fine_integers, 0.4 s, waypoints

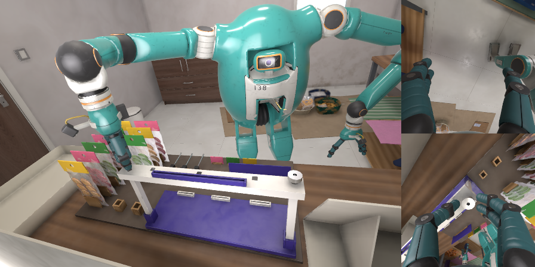R 526 -459 1022, 0 -1 -100, -85 -52 1, 30, tips 0 -24 145, 12 23 146, -12 23 147. L 117 364 589, 0 0 -100, -1 -100 0, 126, tips 0 75 145, 12 -74 147, -12 -74 147. Base. Camera 909 -218 1298, -85 -10 -52, -1 98 -18
52564,-45857,102215,27325,-15259,103,2985,0,-2395,14535,1152,2282,14631,-1152,2317,14689,11667,36367,58858,31386,-125,-16,12610,0,7514,14545,1152,-7407,14654,-1151,-7407,14654,0,0,0

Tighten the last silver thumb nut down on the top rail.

52431,-45786,102249,30810,-5422,79,2996,0,-2407,14532,1152,2347,14625,-1151,2375,14683,11664,36368,58858,31387,-125,-17,12610,0,7514,14544,1152,-7407,14654,-1151,-7407,14654,2,0,0
